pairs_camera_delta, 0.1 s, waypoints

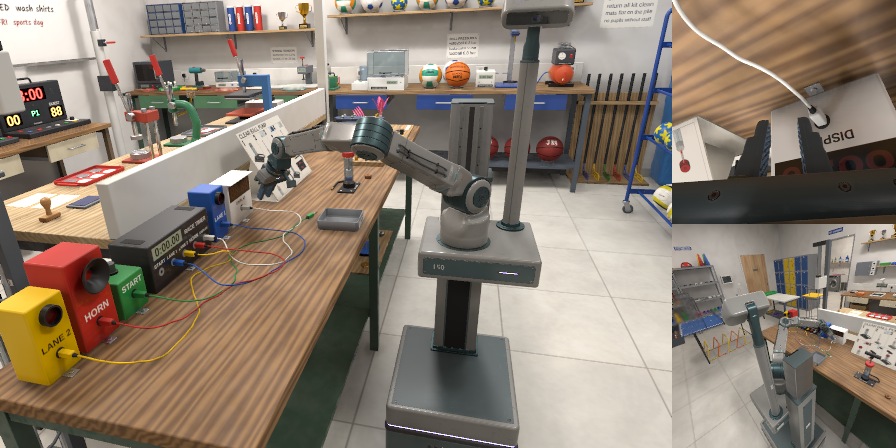R -249 -102 1598, -40 62 68, -66 32 -68, 25. Base. Camera 618, -4 -92 -39

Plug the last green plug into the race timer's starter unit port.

position x=+22 y=-1 z=+0 rotation rx=+0.6 ry=+13.7 rz=+5.8 | base forward=-1 left=+0 turn_left=+0.0
